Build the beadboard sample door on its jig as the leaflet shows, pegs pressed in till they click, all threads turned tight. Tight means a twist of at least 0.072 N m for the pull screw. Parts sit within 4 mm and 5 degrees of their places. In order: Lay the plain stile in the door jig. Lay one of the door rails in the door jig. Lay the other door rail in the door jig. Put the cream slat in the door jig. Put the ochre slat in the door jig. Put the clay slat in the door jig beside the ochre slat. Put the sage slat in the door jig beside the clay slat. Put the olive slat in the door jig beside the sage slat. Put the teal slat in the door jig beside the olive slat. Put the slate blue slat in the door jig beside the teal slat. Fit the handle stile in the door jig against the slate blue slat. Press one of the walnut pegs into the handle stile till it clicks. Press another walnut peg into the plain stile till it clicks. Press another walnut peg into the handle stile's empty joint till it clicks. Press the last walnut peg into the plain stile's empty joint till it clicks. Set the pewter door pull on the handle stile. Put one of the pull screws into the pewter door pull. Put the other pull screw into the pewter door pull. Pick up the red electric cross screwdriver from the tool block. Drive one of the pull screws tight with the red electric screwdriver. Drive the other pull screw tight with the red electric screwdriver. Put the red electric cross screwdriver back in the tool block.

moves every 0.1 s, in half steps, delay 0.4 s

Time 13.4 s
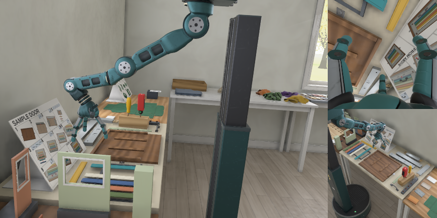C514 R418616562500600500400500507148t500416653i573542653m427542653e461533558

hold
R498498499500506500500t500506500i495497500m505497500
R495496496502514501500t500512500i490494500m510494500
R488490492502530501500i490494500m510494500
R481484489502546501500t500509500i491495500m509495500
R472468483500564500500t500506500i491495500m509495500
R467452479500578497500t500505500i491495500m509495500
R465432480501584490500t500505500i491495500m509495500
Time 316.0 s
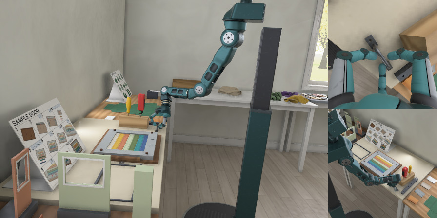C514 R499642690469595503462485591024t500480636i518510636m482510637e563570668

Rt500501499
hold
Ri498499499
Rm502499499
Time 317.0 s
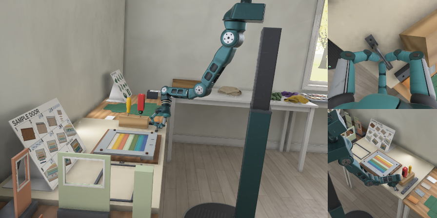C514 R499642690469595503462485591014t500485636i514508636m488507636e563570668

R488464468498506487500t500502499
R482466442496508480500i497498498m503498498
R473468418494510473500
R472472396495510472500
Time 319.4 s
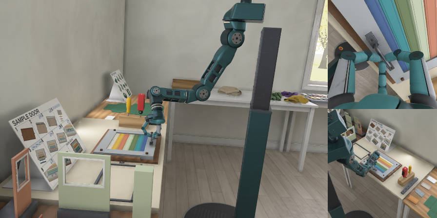C514 R493631608486599501453493588011t500486635i513508636m489506635e557570638

R501510498497502492500
R500508497
R500506497500500497500
R500504494
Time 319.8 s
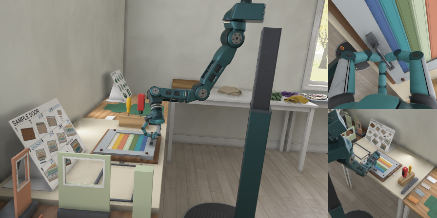C514 R493632608488599500453495588011t500486635i513508636m489506635e555569638

R500502494500500500500
R497502497
R497500500499500504500
R497500500501500508500
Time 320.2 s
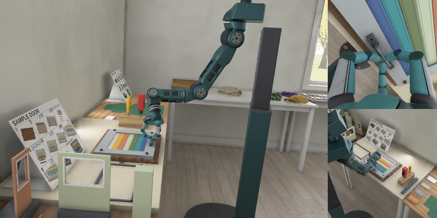C514 R493634607492600498454498589011t500486635i513508636m489506635e553568638

R502504501501500514500
R504506501501500520500
R507506501500500521500
R507504501500500516500
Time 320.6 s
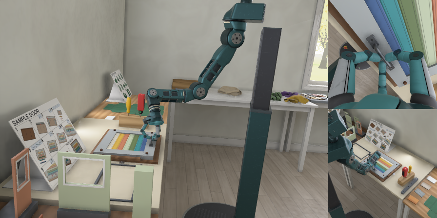C514 R492634606491600498454498589011t500486635i513508636m489506635e553568638

R504504501501500508500
Rt500497501i500500499m498501501
Rt500494501i503502500m494503501
Rt500493502i504502501m493504502
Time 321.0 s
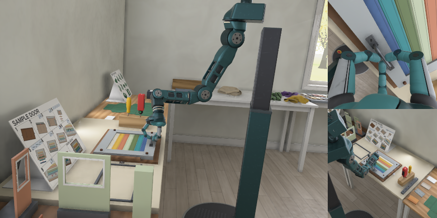C514 R493634606479598499454492589011t500487635i513508636m490506635e561572639

Ri504502501m493504501
Rm497502501
hold
hold
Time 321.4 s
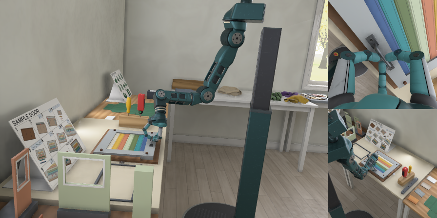C514 R493635606475597499455489588014t500484635i514508635m488507635e563573639

hold
R498498499t500506500i496497500m504497500
R497498500
R497498500m505497500
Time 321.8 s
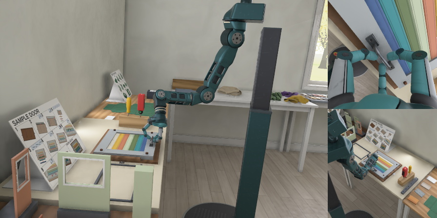C514 R493635607476597499455490589025t500479637i518510636m482510637e563573639

Rt500501499i498499499m502499499
Rt500502498i496498498m504498498
Rt500501498i498499498m502499498
Rt500502499i497499499
